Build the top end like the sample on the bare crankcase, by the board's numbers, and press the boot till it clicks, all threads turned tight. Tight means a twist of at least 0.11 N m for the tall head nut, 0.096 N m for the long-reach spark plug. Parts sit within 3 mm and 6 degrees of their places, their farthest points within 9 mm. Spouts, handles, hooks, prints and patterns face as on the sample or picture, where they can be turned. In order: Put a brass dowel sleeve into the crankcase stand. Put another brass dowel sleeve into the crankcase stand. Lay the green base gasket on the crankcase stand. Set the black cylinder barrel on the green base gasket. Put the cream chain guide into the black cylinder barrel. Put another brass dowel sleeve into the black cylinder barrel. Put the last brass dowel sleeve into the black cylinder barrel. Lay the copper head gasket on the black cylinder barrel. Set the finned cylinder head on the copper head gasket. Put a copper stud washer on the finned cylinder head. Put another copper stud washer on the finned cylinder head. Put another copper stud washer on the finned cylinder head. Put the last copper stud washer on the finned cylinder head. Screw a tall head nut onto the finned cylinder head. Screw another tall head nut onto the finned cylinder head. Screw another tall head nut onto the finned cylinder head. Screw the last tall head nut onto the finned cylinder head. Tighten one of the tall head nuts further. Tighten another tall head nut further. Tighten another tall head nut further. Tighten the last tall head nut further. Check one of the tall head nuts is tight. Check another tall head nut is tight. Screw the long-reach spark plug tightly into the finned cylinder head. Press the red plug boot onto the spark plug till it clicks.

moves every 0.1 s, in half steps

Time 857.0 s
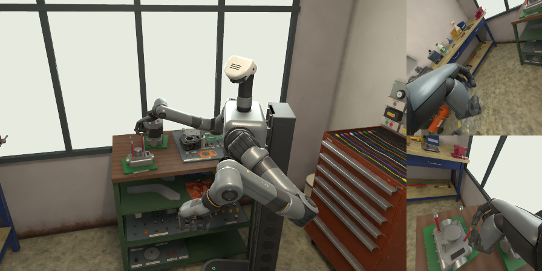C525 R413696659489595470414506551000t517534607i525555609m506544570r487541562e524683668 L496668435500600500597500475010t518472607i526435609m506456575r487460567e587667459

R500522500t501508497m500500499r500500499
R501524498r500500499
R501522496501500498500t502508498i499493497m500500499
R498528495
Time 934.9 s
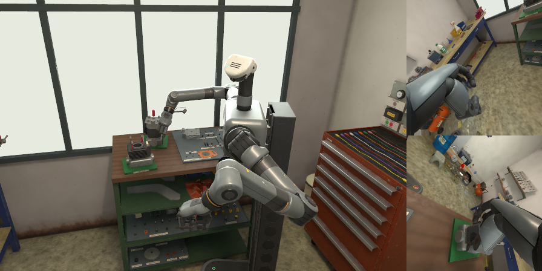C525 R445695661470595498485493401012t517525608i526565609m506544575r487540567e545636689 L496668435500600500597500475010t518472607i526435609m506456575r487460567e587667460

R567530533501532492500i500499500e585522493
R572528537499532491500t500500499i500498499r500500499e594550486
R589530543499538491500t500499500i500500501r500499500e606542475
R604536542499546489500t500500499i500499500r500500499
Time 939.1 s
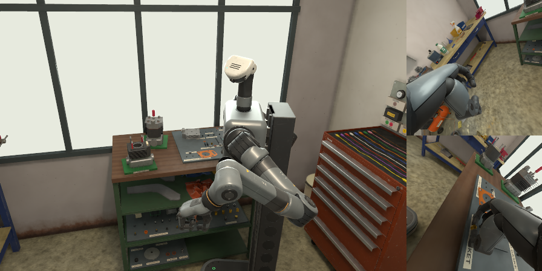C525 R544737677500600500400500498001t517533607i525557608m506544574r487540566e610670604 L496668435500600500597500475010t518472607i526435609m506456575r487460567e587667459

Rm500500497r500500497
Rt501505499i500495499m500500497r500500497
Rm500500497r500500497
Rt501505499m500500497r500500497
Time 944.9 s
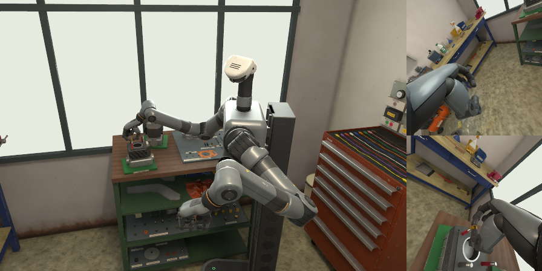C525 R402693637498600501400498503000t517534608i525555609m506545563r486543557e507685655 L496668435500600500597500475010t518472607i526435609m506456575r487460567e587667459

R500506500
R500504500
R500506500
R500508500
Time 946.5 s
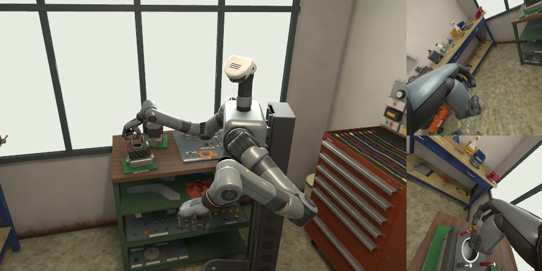C525 R402691637496600502400496503003t516531607i525558608m506545563r486543557e507685655 L496668435500600500597500475010t518472607i526435609m506456575r487460567e587667459

R500492500t500501500m500499507r500498506
R500496500t501501501m500498507r500497507
Rm500500507r500498506
Rm500500505r500499504
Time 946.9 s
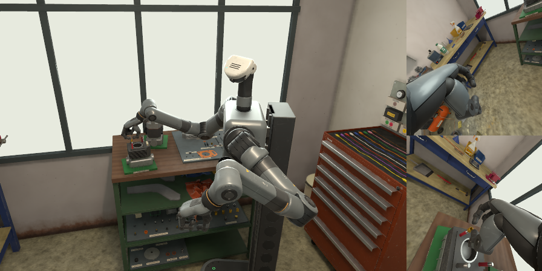C525 R402690637496600502400496503003t517532608i525560609m506543571r487540564e507684655 L496668435500600500597500475010t518472607i526435609m506456575r487460567e587667459

Rr500500503
Rt500503500i500497500m500500502
Rt500505500i500495500
hold
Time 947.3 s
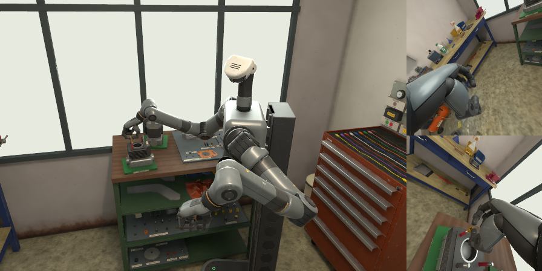C525 R402690637496600502400496503000t517535608i525558609m506543575r487540566e507684655 L496668435500600500597500475010t518472607i526435609m506456575r487460567e587667459

Rt500504500i500495500
Rt500503500i500495500
Rt500503500i500495500
Rt500504500
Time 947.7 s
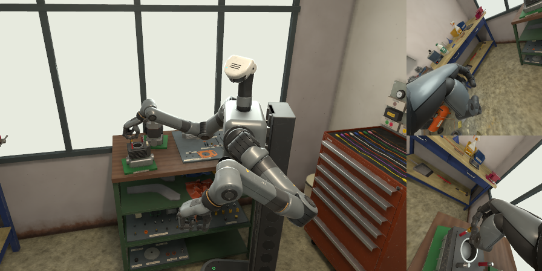C525 R402690637496600502400496503000t517539608i524551609m506543575r487540567e507684655 L496668435500600500597500475010t518472607i526435609m506456575r487460567e587667459

Rt500501499i500499499
R500502500t501504498i500496498m500500499r500500499
R500504500t501502498i500497498m500500497r500500497
R500508500
R500508500t500502499m500500497r500500497
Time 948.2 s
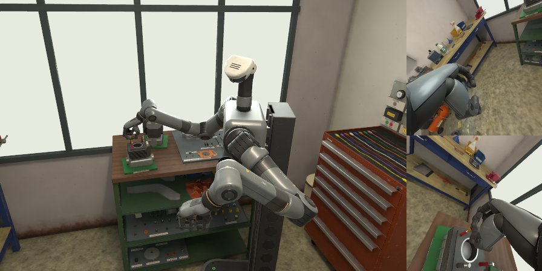C525 R402691637496600502400496503000t517540607i524551609m506544573r487540565e507685655 L496668435500600500597500475010t518472607i526435609m506456575r487460567e587667459

R500508500m500500497r500501498
R500512500r500501498
R500514500t501503499i500497499
R500518500t501505498i499495498m500500498r500500498
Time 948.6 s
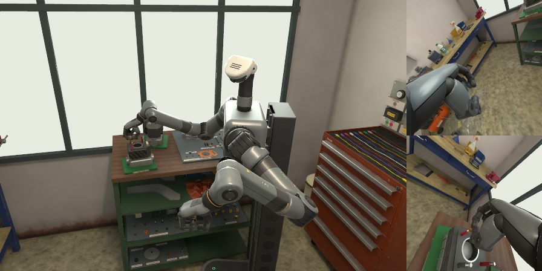C525 R403692637495600502400495503000t517540607i524550608m506544570r487541562e507685655 L497668435500600500597500475010t518472607i526435609m506456575r487460567e587667459

R497520501t501506497i499494497m500500497r500500497
R499520502t501506498m500500497
R500520500m500500497r500501497
R500520500
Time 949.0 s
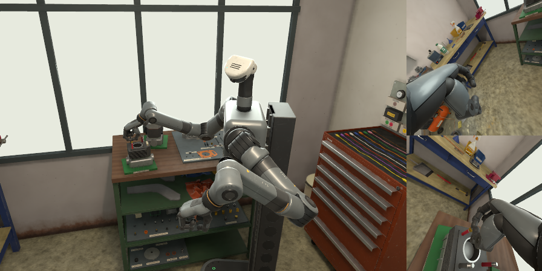C525 R402694637495600502400495503000t516541606i524549608m506544566r487541559e508685655 L496668435500600500597500475010t518472607i526435609m506456575r487460567e587667459

R499518502m500501498
R499518502r500501499
Rm500501498
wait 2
R499510502t502504499i500497498m500500501
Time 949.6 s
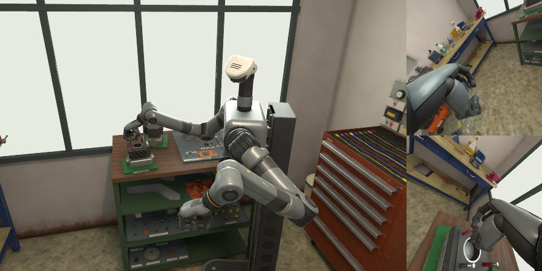C525 R402694637495600502400495503000t516541606i524549608m506545563r486543557e508686655 L497668435500600500597500475010t518472607i526435609m506456575r487460567e587667459

R499502502t501498500i500504500m500499505r500499504
R499498502t501491502i501511501m500500506r500498508
R500496500t501489502i501512501m500499508r500499507
Rt500490502m500500507r500499505
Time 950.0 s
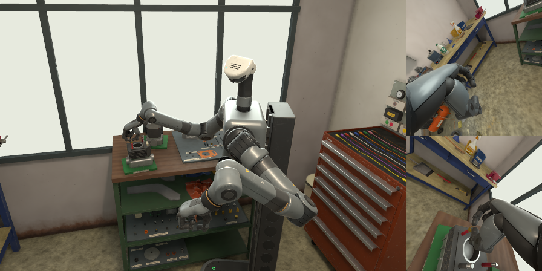C525 R402693637496600502400496503000t517535607i525559608m506544569r487541563e508685655 L496668435500600500597500475010t518472607i526435609m506456575r487460567e587667459

R503502499t500493501r500499503
R500506500t500498500m500500503
R498508499
R500506500t500501499
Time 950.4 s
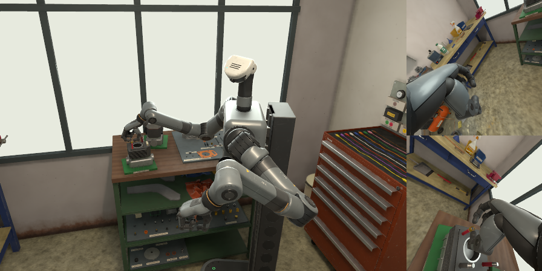C525 R402694637496600502400496503008t517529608i525562609m506544575r487540566e508686655 L496668435500600500597500475010t518472607i526435609m506456575r487460567e587667459

R500504500
Rt500501500
R500500500
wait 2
Rt500504500i500495500
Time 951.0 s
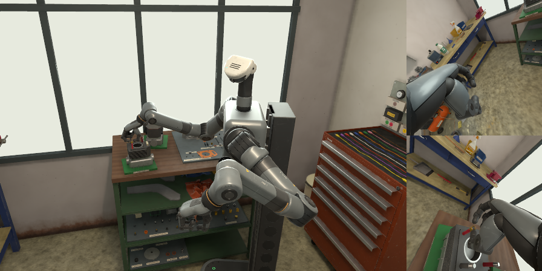C525 R402695637496600502400496503006t517530608i525562609m506544575r487540566e508686655 L496668435500600500597500475010t518472607i526435609m506456575r487460567e587667459

hold
Rt500504500
Rt500498500i500495500
Ri500495500
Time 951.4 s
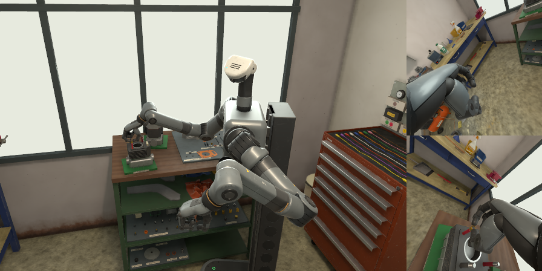C525 R402695637496600502400496503001t517533608i525557609m506544575r487540566e508686655 L496668435500600500597500475010t518472607i526435609m506456575r487460567e587667459

Ri500495500
Rt500503499i500498499
R502500501t501510496i499494495m500500497r500501498
Rt502516493i499489492r500500497
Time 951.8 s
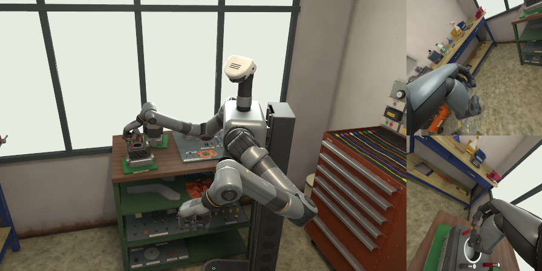C525 R402695637496600502400496503000t517533607i525555609m506544573r487541565e508686655 L496668435500600500597500475010t518472607i526435609m506456575r487460567e587667459

Rt502512495i499490493m500500497
Rt501507497i499494496m500500497r500500497
Rm500500497r500500497
Rt502506497m500500497
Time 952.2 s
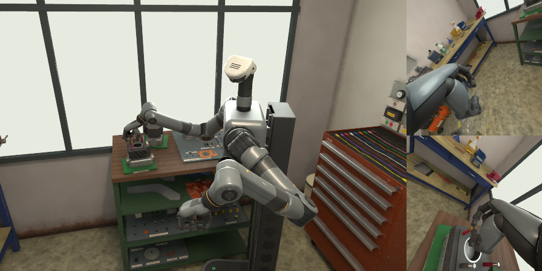C525 R402695637496600502400496503000t517533607i525555609m506544570r487540562e508686655 L496668435500600500597500475010t518472607i526435609m506456575r487460567e587667459

Rm500500497r500500497
R500502500
Rm500500497r500501497
R500504500
R499506502m500500497r500501498
R499508502t502508496i500492495m500501498r500501499
R502512501t502510496i499491494r500501499
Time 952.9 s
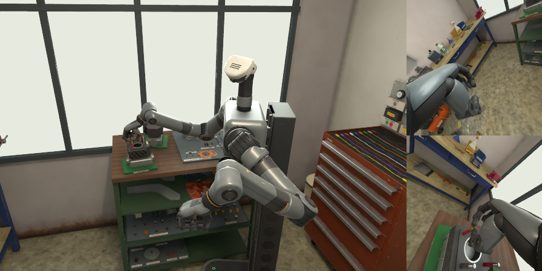C525 R402695637496600502400495503000t517533607i525555608m506544564r487542557e508686655 L496668435500600500597500475010t518472607i526435609m506456575r487460567e587667459

R502514501t502512495i499489493m500501499r500501499
R499518502t503513494i499488492
R499522502t504515493i499487492
R501528503i499486491
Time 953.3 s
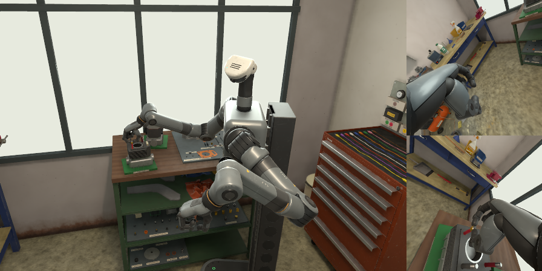C525 R402696637495600502400495503000t516533607i525555608m506545563r486543556e509686655 L496668435500600500597500475010t518472607i526435609m506456575r487460567e587667459

R501532503
R501532503
R501532503
R501534503
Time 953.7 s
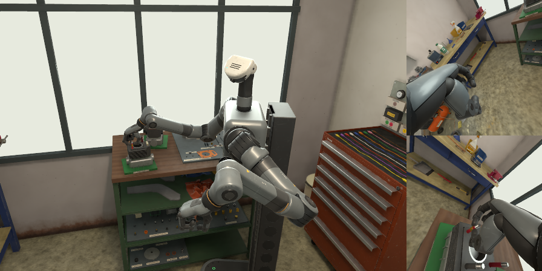C525 R402701637495600502400495503000t516533607i525555608m506545563r486543556e510687654 L496668435500600500597500475010t518472607i526435609m506456575r487460567e587667459

R501534503
R501532503
R501528503
hold
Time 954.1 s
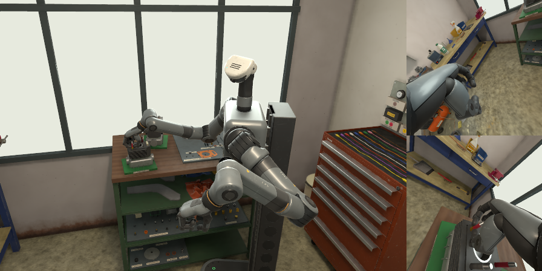C525 R402704637495600502400495503000t516533607i525555608m506545563r486543556e512688654 L497668435500600500597500475010t518472607i526435609m506456575r487460567e587667459

R501520503
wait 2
R501508503t502508497i499493496
R501500503t500499500i500499500
R501498503i500501500
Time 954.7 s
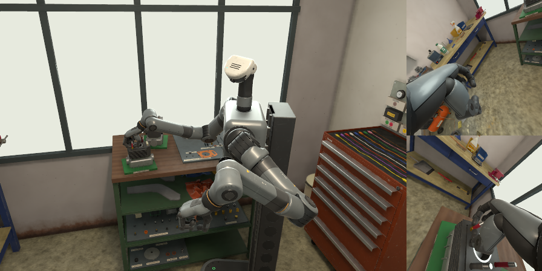C525 R402704637496600502400496503000t516533607i525555608m506545563r486543556e511688654 L496668435500600500597500475010t518472607i526435609m506456575r487460567e587667459

R501496503t500498500i500502500
R502494501t500497500i500503500
R500492500t500497500i500503500
R498488499t501496500i501507500m500499504r500499504
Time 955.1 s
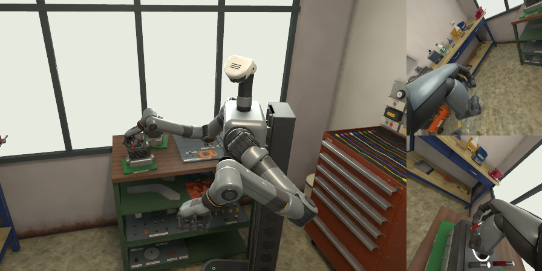C525 R402703637496600502400496503004t516531607i525557608m506545563r486543556e511688654 L496668435500600500597500475010t518472607i526435609m506456575r487460567e587667459

R500482500t501498501i501506501m500500506r500499505
R502472501m500500506r500500506
R509462505500502500500i500502501m500500506r500499506
R533452522500510500500i500501500m500499505
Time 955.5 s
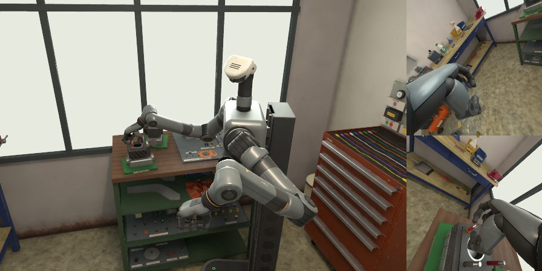C525 R403697638496600502400496504009t517529608i525564609m506544570r487542563e510687655 L496668435500600500597500475010t518472607i526435609m506456575r487460567e586667459

R560452540498516499500m500499504r500499504
R586468557498526499500
R603486569501532498500
R611502572501534498500m500500501
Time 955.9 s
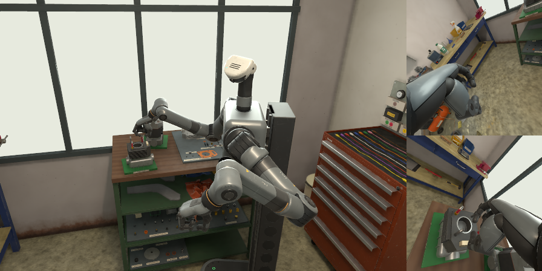C525 R420690649496600502402496521009t517528608i526565609m506543574r487541567e522689659 L496668435500600500597500475010t518472607i526435609m506456575r487460567e587667459

R609512571499536497500
R607520571499536497500
R607524571499536497500
R609528571501536498500
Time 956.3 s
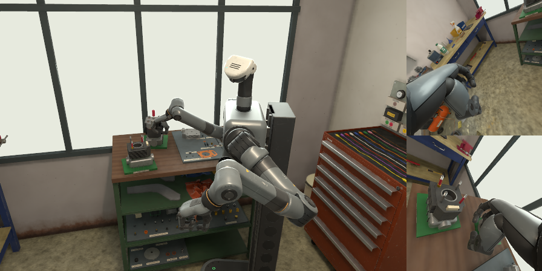C525 R443694664497600502411497546009t517528608i526565609m506543575r487541567e543694659 L496668435500600500597500475010t518472607i526435609m506456575r487460567e587667459

R611530572501536498500
R609532571499536497500
R607532571499536497500
R605534570501536498500
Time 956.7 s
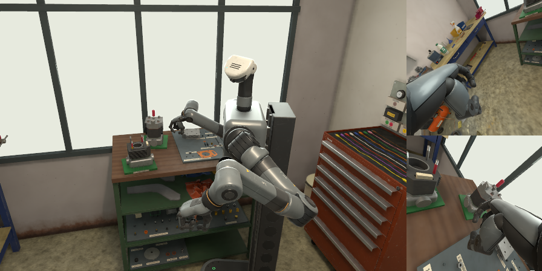C525 R466700680498600501426498568009t517528608i526565609m506543575r487541567e565695652 L496668435500600500597500475010t518472607i526435609m506456575r487460567e587667459

R607536571501538498500
R608538569501538498500
R604538567498536499500e565488453
R604542567498536499500
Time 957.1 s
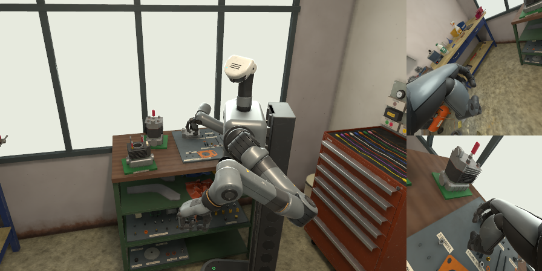C525 R486707693499600501445499583009t517528608i526565609m506543575r487541567e581693641 L496668435500600500597500475010t518472607i526435609m506456575r487460567e587667459

R604544567501536498500
R600548566501534498500
R595552562500534500500
R583556554500528500500
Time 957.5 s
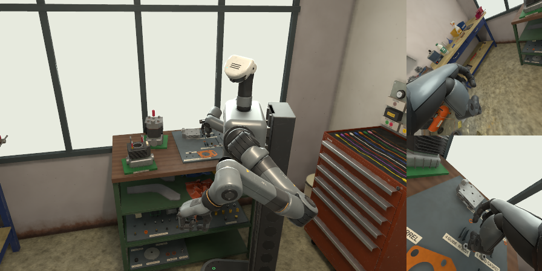C525 R511719709499600500472500596009t517528608i526565609m506543575r487541567e588692631 L496668435500600500597500475010t518472607i526435609m506456575r487460567e587667459

R566558542501518498500e515496480
R540546526501510498500e515492493
R519530513e513490500
R505516504e506494500
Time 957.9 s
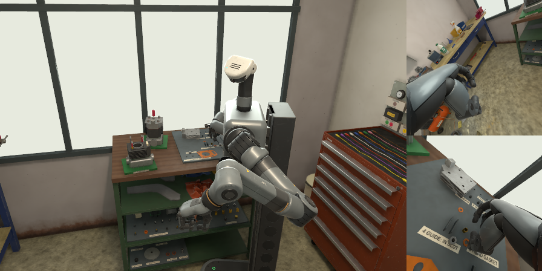C525 R521729715500600500481500598009t517528608i526565609m506543575r487541567e591691629 L496668435500600500597500475010t518472607i526435609m506456575r487460567e587667459

R500508500500502500500e503500499
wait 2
R500500500
hold
R500502500
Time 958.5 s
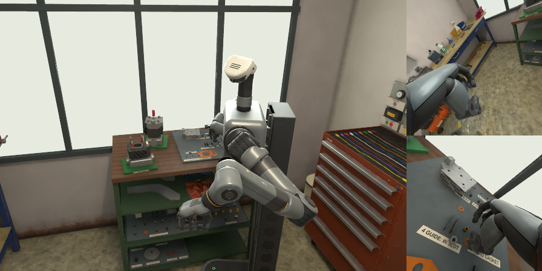C525 R521730715500600500481500598009t517528608i526565609m506543575r487541567e591690629 L496668435500600500597500475010t518472607i526435609m506456575r487460567e587667459

R496512501
R492522499
R492526499500498500500
R496524501
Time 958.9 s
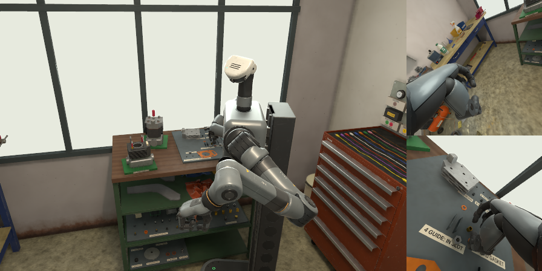C525 R520733715500600500481500598009t517528608i526565609m506543575r487541567e590691629 L496668435500600500597500475010t518472607i526435609m506456575r487460567e587667459

R498520499e502498501
R500514500e509492505
Re507494504
R500504500
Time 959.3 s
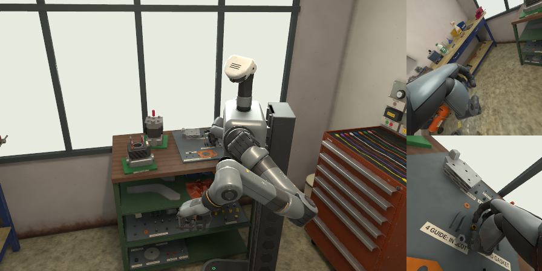C525 R519737715500600500481500598009t517528608i526565609m506543575r487541567e591691629 L496668435500600500597500475010t518472607i526435609m506456575r487460567e587667459

R500502500
hold
hold
R500500500t501504500i500495500
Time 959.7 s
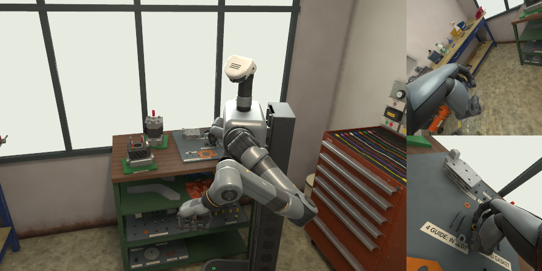C525 R519737715500600500481500598009t517528608i526565609m506543575r487541567e591691629 L496668435500600500597500475010t518472607i526435609m506456575r487460567e587667459

hold
Ri499495500
Rt500502500i500495500
Ri500495500
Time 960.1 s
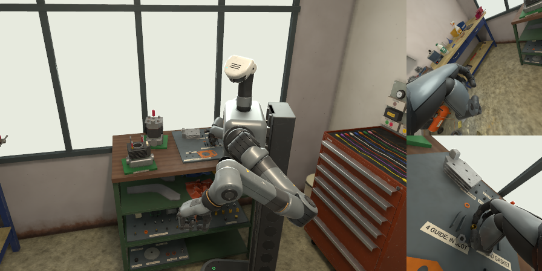C525 R519737715500600500481500598002t518532608i525559609m506543575r487541567e591691629 L496668435500600500597500475010t518472607i526435609m506456575r487460567e587667459

Rt500502500i500495500
Rt500499499i500499499
Rt501502498i500498498m500500498r500500498
Rt501505497i500496497m500500497r500500497
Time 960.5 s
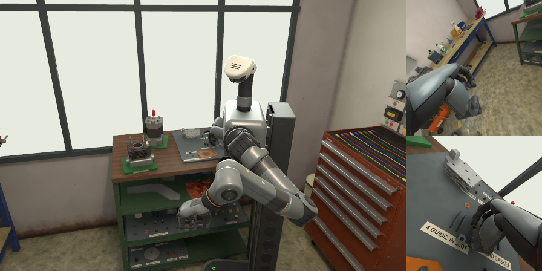C525 R519737715500600500481500598001t517532607i525556609m506543575r487541566e591691629 L496668435500600500597500475010t518472607i526435609m506456575r487460567e587667459

hold
Rt501506499i500495498m500500497r500500497
Rm500500497r500500497
Ri500495498m500500497
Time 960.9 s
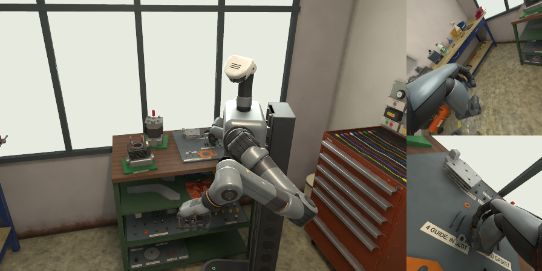C525 R519737715500600500481500598000t517534607i525555608m506544571r487541563e591691629 L496668435500600500597500475010t518472607i526435609m506456575r487460567e587667459

Rt501506498i500494497m500500497r500500497
Rm500500497
hold
Rm500500497r500501497
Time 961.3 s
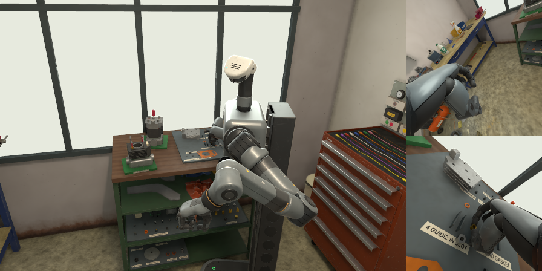C525 R519737715500600500481500598000t517534607i525555609m506544567r487541560e591691629 L496668435500600500597500475010t518472607i526435609m506456575r487460567e587667459

hold
hold
Rt501503499i500497499r500500501
Rt501500500i500499500m500500501
